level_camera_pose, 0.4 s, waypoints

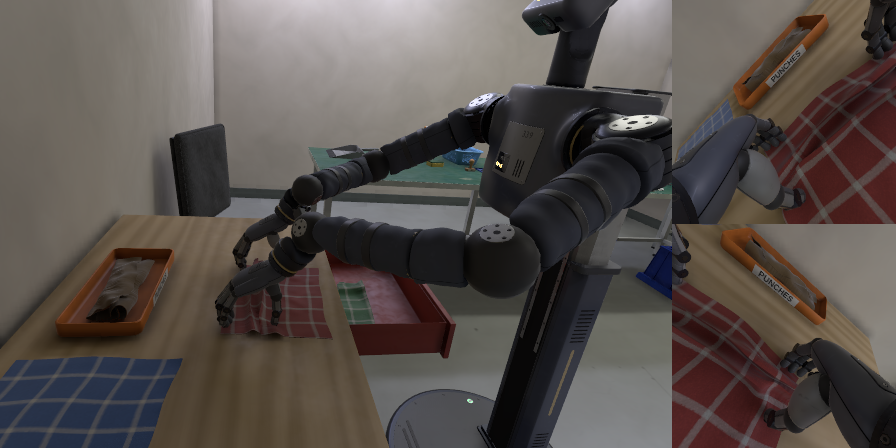R -144 464 878, 0 100 0, -99 0 -14, 62, tips 15 8 124, 21 85 125, 4 85 125, -12 86 122, -27 85 110. L -120 461 664, 0 100 0, 100 0 -4, 71, tips 15 -4 124, 21 -90 125, 4 -89 125, -12 -90 122, -28 -91 108. Base. Camera 1279, 3 36 93, 100 -9 0
R464616470500600500401500486062t500500500i500500500m500500500r500500500l500500500 L470615416500600500600500496071t500500500i500500500m500500500r500500500l500500500 B500500500

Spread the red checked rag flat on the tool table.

R464616470500600500401500486063l499503499 L470616416500600500600500497071
